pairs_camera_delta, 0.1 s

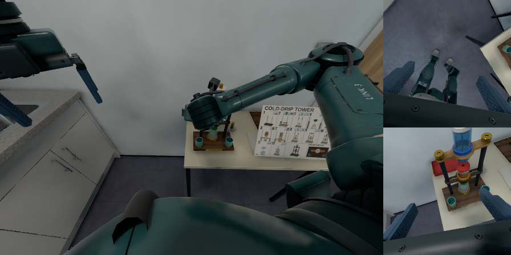R 45 -47 478, 9 -8 99, 99 10 -8, 110. L -258 -42 257, 0 71 71, 79 -44 43, 110. Base. Head -18 45. Camera 666, 0 -71 -71

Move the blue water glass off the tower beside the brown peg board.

R: position x=+5 y=+1 z=-1 rotation rx=-0.2 ry=+1.6 rz=+1.1 | L: position x=+0 y=+0 z=+0 | head pan=-0.1 tilt=-0.1
